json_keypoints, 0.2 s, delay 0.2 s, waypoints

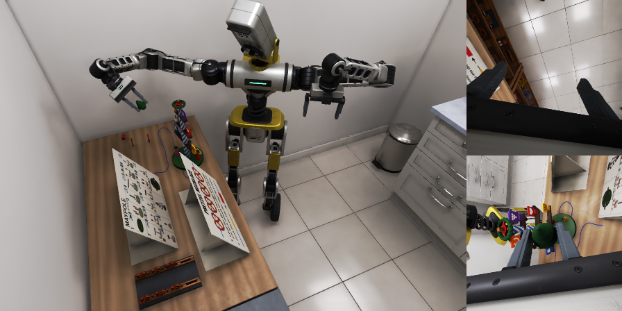R 287 -481 406, 7 68 -73, 68 -57 -47, 36. L 299 260 444, 0 0 -100, 0 100 0, 110. Base. Camera 1243 53 1147, -69 -10 -72, -14 99 -1
{"right": {"points": [279.3, -562.1, 494.0, 268.2, -464.8, 419.1, 306.3, -496.9, 393.0]}, "left": {"points": [299.4, 259.5, 564.4, 299.4, 324.5, 444.3, 299.6, 194.5, 444.4]}, "base": [0.0, 0.0, 0.000]}

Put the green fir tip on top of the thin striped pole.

{"right": {"points": [267.7, -561.7, 492.6, 253.3, -467.0, 416.7, 289.0, -488.8, 396.8]}, "left": {"points": [299.4, 259.5, 564.0, 299.4, 324.5, 444.0, 299.6, 194.5, 444.0]}}
